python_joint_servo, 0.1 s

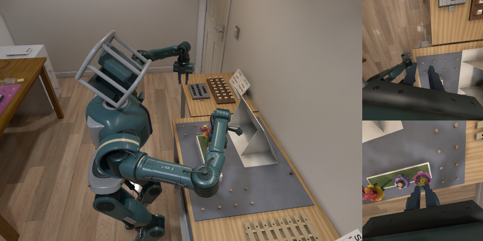R joints 96 31 -86 100 -84 96 -111, 449 -104 199, -1 0 -100, -1 -100 0, 13. L joints 109 79 -85 109 -78 111 -78, 372 396 277, 0 0 -100, 94 -34 0, 30. Torso joints 388. Base. Camera 171 -807 1000, 12 76 -64, 99 -15 2
right.servo_j([1.672, 0.549, -1.497, 1.740, -1.459, 1.684, -1.929])
right.gripper.move(0.013)
left.servo_j([1.908, 1.371, -1.481, 1.894, -1.364, 1.942, -1.354])
left.gripper.move(0.030)
torso.move(0.388)
base.move(0.000, 0.000, 0.000)

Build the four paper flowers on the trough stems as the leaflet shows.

right.servo_j([1.658, 0.550, -1.504, 1.733, -1.479, 1.669, -1.948])
right.gripper.move(0.000)
left.servo_j([1.907, 1.371, -1.481, 1.893, -1.364, 1.941, -1.355])
